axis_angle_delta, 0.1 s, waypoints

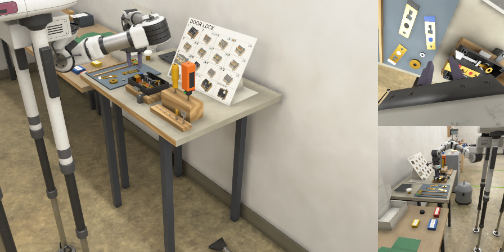R 601 115 973, -1 -1 -100, 63 -78 0, 38. Base. Camera -283 -1424 1691, 53 68 -51, 79 -62 0

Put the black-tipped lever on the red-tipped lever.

position: 0.8 6.5 -1.1; rotation: 0.00 -0.02 -1.00 25.0
base: 0.0 0.0 0.0
